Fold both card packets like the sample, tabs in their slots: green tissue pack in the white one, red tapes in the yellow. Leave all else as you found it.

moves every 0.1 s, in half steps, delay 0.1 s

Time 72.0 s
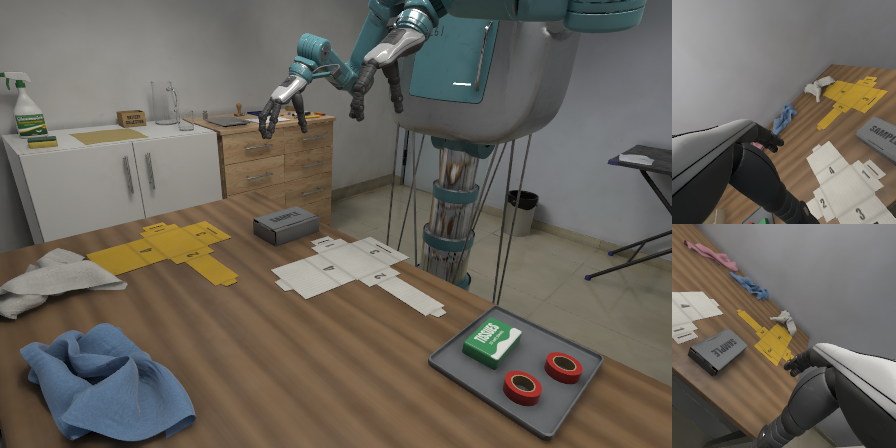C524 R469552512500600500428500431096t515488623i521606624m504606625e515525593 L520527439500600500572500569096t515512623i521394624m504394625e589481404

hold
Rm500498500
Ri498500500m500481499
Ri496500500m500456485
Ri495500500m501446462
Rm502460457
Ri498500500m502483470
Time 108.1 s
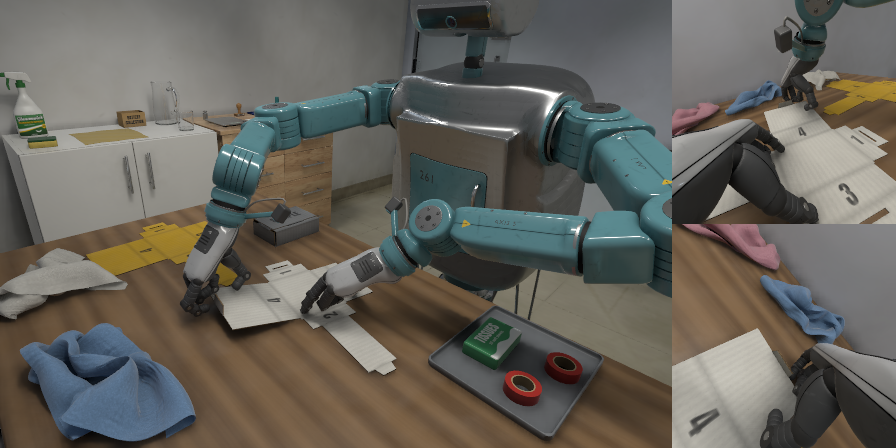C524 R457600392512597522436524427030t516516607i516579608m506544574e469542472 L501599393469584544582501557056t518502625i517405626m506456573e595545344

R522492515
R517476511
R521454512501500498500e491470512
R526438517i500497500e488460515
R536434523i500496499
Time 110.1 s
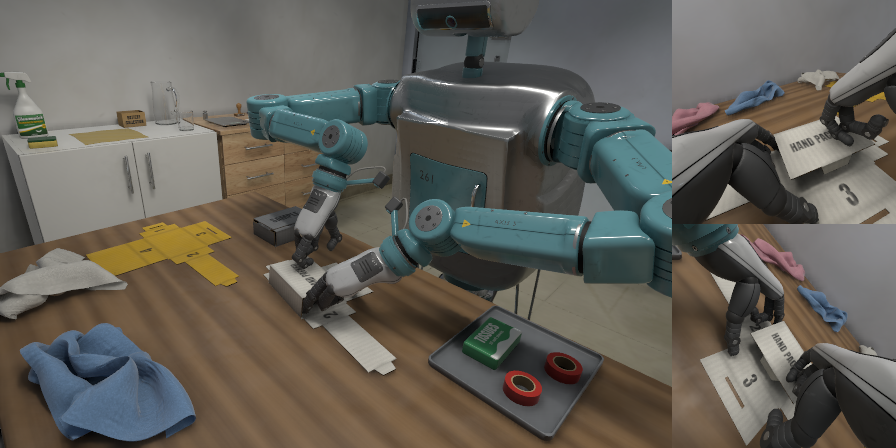C524 R495594419509598520436521426028t516516607i517574606m506544574e462540486 L501599393469584544582500557056t518502625i517405626m506456573e595545344

R493476495i499505501
R490450494i499504501e497466501
R488434493e498456499
R488432491e498458499
R488434491
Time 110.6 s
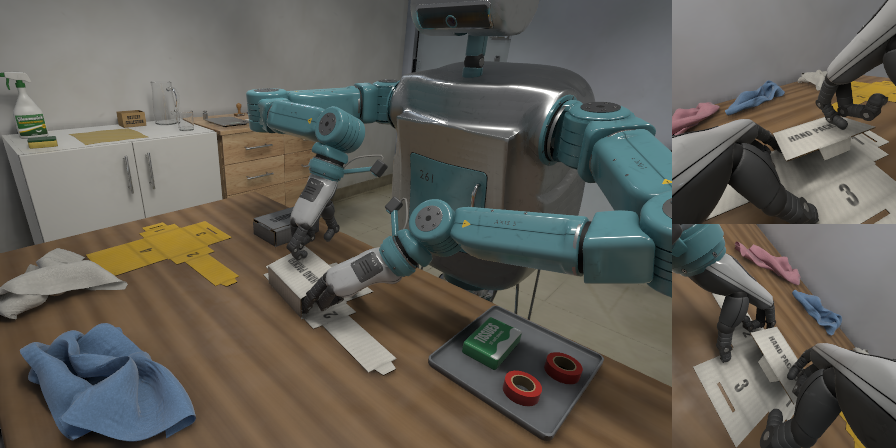C524 R493586417509598519436521426031t516516607i516580608m506544574e462534486 L501599393469584544582501557056t518502625i517406626m506456573e595545344

R490440492i500499500
R493464495
hold
R498500499i500499500
hold
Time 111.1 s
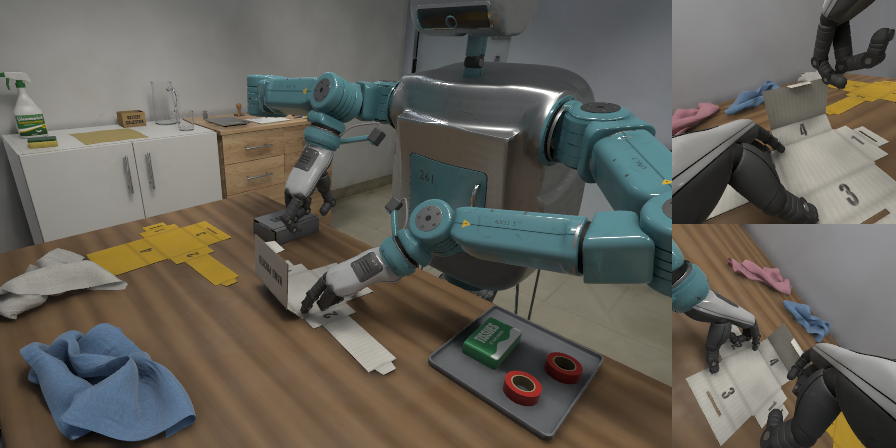C524 R492574416509598520436521426031t516516607i516579608m506544574e462528486 L501599393469584544582501557056t518502625i517406626m506456573e595545344

hold
R515520500490490503500 L502506501
R530538501478478506500 L500498500499498502500
R538546502473472509500 L495492496499500514500
R538544502475472509500 L491486490499502530500m500500499
R538546502475472509500 L490484487501504537500
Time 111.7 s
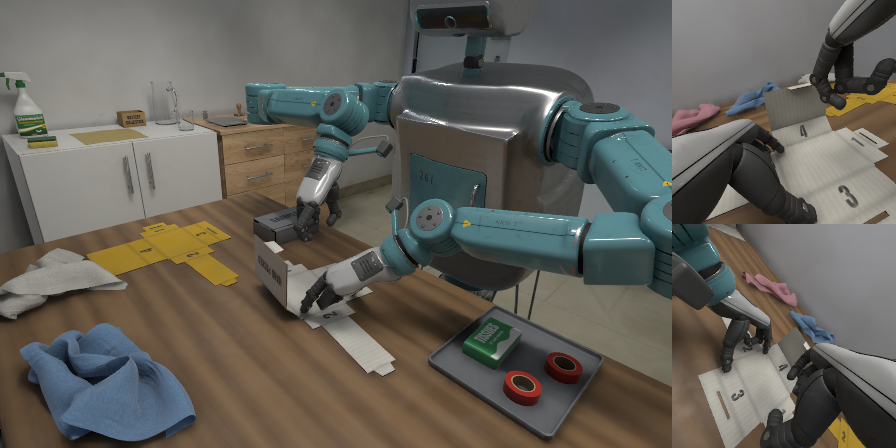C524 R496580416504600508446509416030t516516607i516579608m506544574e461533489 L501598393466583543582504557056t516502625i516405626m506456573e596546344

R536544501476474508500 L488486487501504537500
R523528502483484504500 L492492493501504526500t500501500i500499500m500500502
R508510501 L497498497500502511500t500499500i499500500
Lt500499500m500500501
Lm500500499
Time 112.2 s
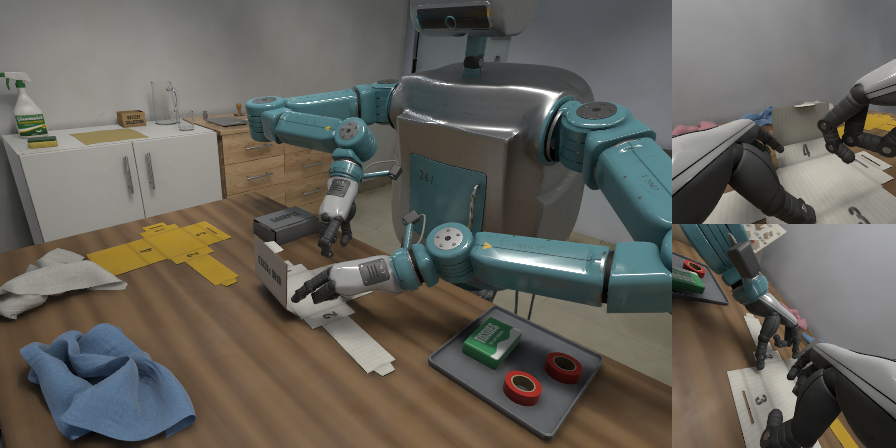C524 R503589415498600492461492408030t516516607i516579608m506544574e460541493 L498595391448573545580523555056t515502625i515405626m506456574e604554345

R500500500500500500500 L500500500
R511514500492492503500 L497502497500502511500i501500500m500500499
R525532501483480506500 L492506493501504524500m500500499
R535544503477474508500 L492510493500502522500
R535544503475474509500 L497506497500500511500
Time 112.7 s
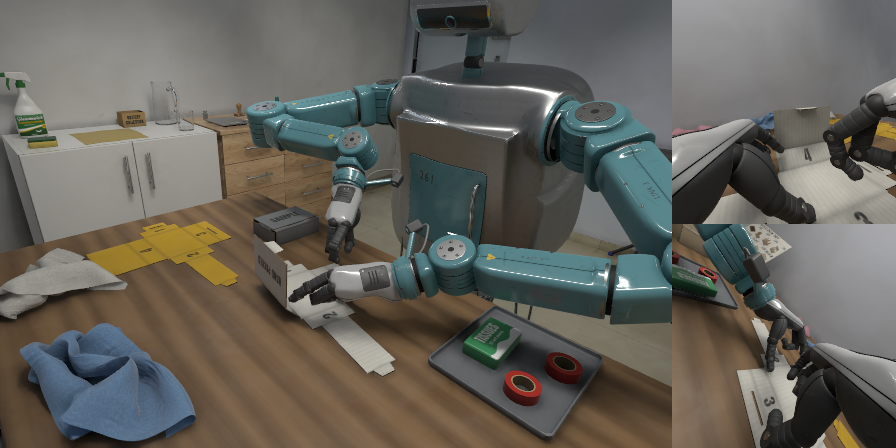C524 R507593415496599484470483406030t516516607i516579608m506544574e460545494 L497595390442567546578531553055t517501625i515405626m506456573e606558346

R525532503483480506500 L496508499503500497500
R510514502 L494512500508500486500
R500504500498498499500 L492516499509498478500
L494516498510498476500
L494516498511498478500
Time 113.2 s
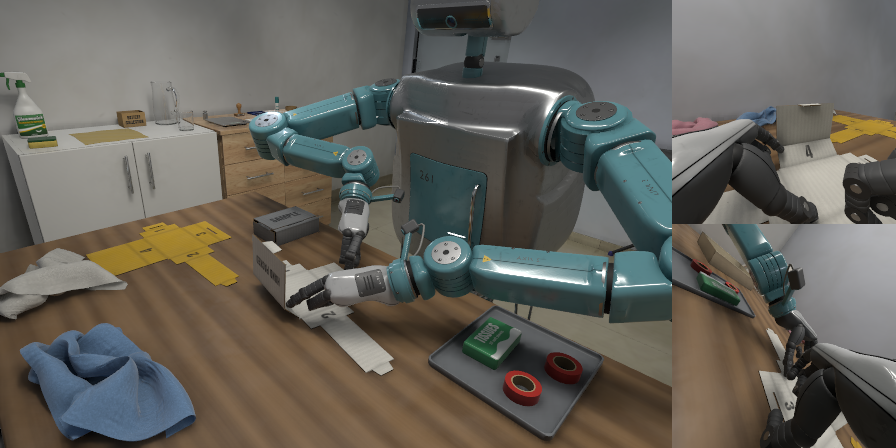C524 R511598415495596473481473406030t516516607i516579608m506544574e461553499 L496597389448569550581521555055t519501625i515405626m506456572e605556346

L496514500510500480500
L496510499510500480500
L496504499512500481500e474458494
L498500499515500478500i499501500
L498496499517500472500
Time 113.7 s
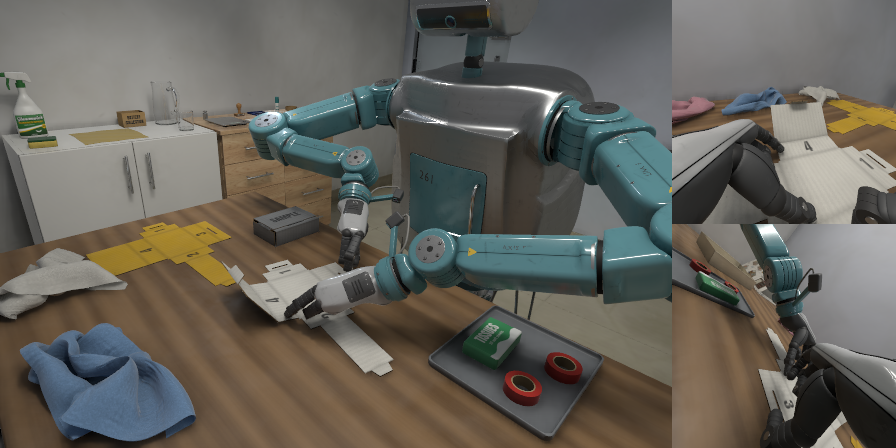C524 R511598415495596473481473406030t516516607i516579608m506544574e461553499 L496599389460571558583500556055t516500625i516404626m506456572e598547344

L499496497513500477500
R500500500
hold
L502504501501500498500
hold
L500504500
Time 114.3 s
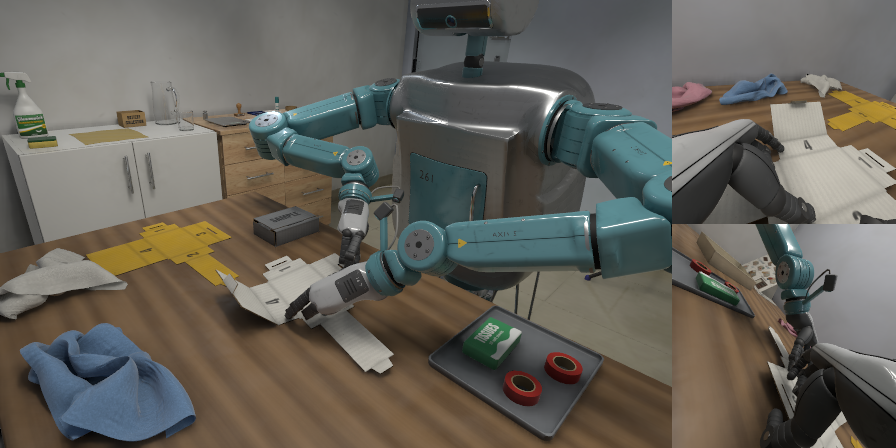C524 R511598415495596473481473406030t516516607i516579608m506544574e461553499 L496597389469571563582486556055t516500625i516404626m506456572e594538343

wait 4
R500498500
hold
hold
hold
R497512497
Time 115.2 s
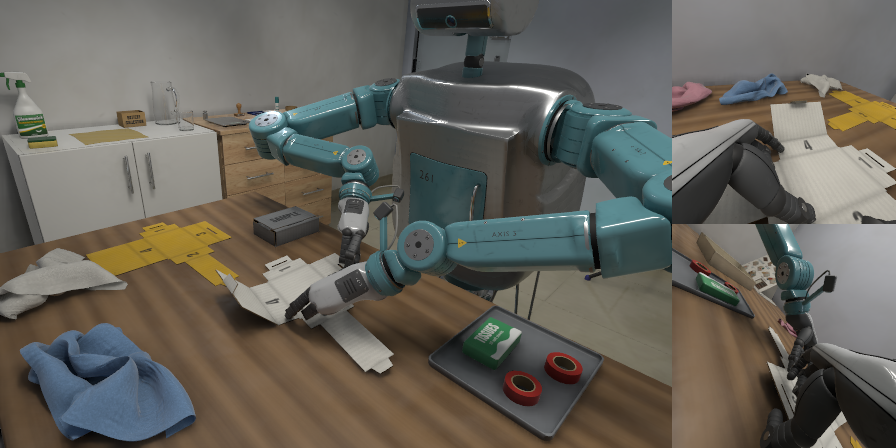C524 R511598415495596473481473406030t516516607i516579608m506544574e461552499 L496597389469571563582486556055t516500625i516404626m506456572e593537343

R493524495499502502500
R488520493
R483506489e497492501
R479500488e495484502
R479500488 L502504501500500500500
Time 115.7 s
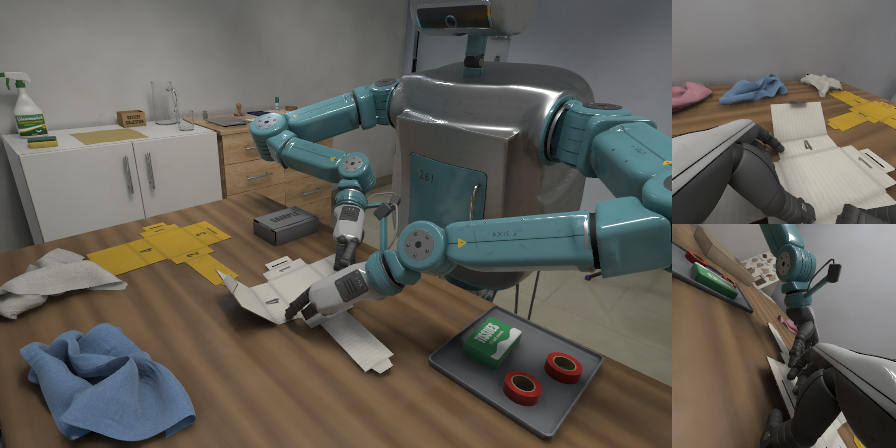C524 R508601413494596473481472406030t516516607i516579608m506544574e461554499 L496597389469571563582486556055t516500625i516404626m506456572e593537343

R488500491
R495500496
hold
R500500500 L500500500500500500500
Rt499500500
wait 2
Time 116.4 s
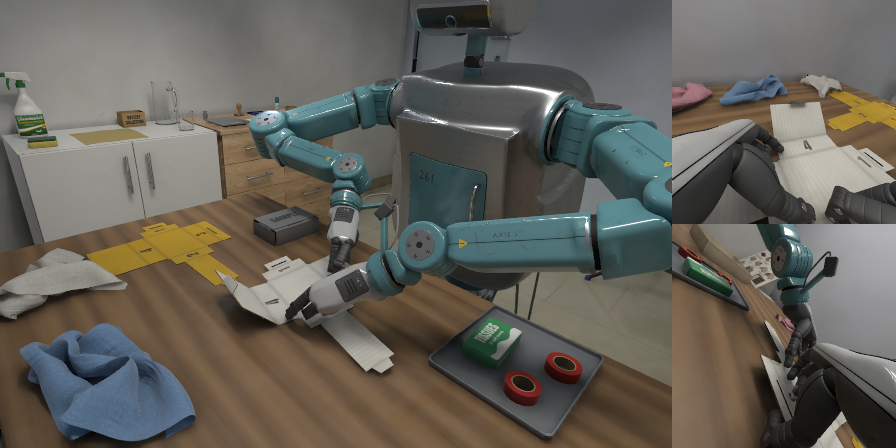C524 R506601412494596473481472406031t516515607i516579608m506544574e461552500 L496597389468571563582487556055t516500625i515405626m506456572e594538343

hold
L499518504491500512500
R498502499501500498500 L500532506483502521500
L502530505487500516500
hold
L499518502
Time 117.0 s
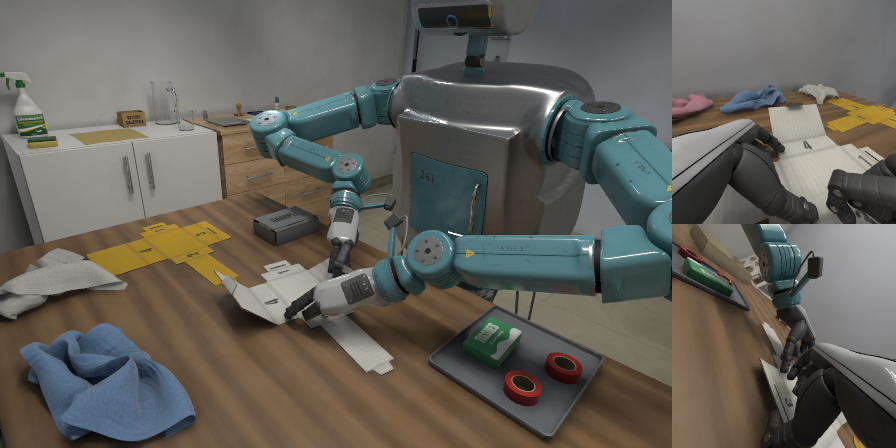C524 R506601412495596473480472406031t515515607i516579608m506544574e461552500 L495600389460571557583501556056t520501625i517405626m506456572e597547344

hold
Rt501501499
R496496499500498500500
R496490500497496501500
R492480499
R485468494
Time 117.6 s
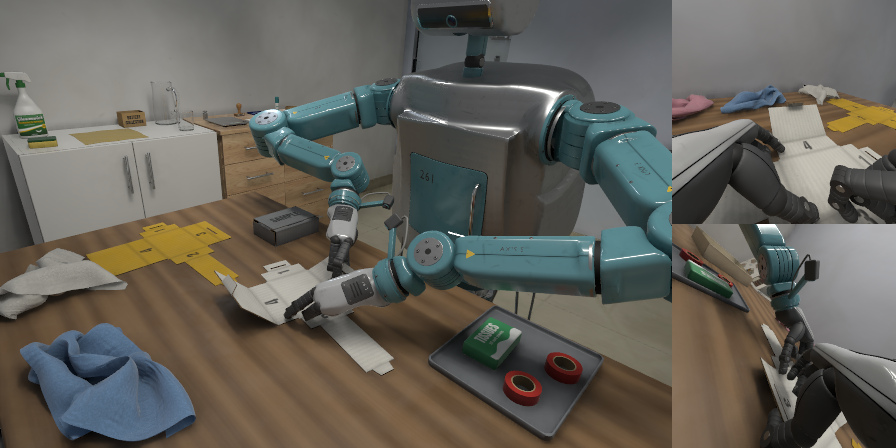C524 R505600412495596472482471406030t516516607i516579608m506544574e461552501 L495600389460571557583501556056t520502625i517405626m506456572e598547344

R479460488
R474458483503500499500
R471464480505500498500
R468472477505500498500t499499500e494458493
R466484476507500498500
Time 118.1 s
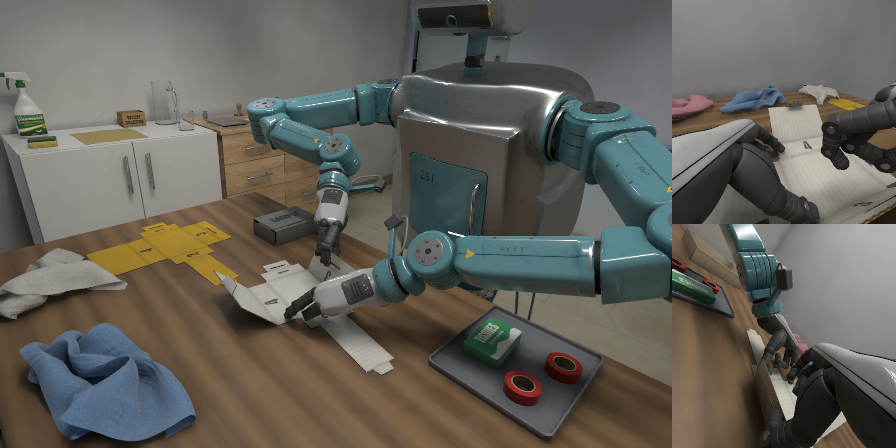C524 R500590409495596473482473405030t517516607i516579608m506544574e459544501 L495600389460571557583502556056t520502625i517405626m506456572e598547344

R466498476507500498500
R469508479509500499500
R472514483509500499500
R478520485510500497500t498501500
R483524489510500497500
